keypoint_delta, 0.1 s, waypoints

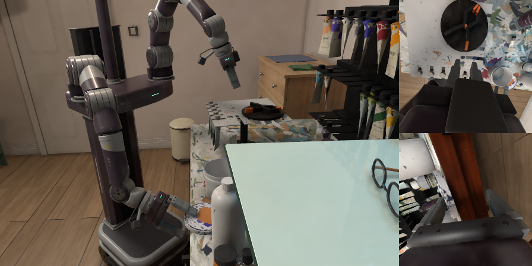R -66 614 714, 87 46 -19, -45 89 10, 94. L 126 274 1087, 34 94 1, 3 -1 -100, 26. Camera 1370, -2 40 92, 100 4 0

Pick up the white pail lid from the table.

R483499501499476501517485498 L498498499501500502501500502
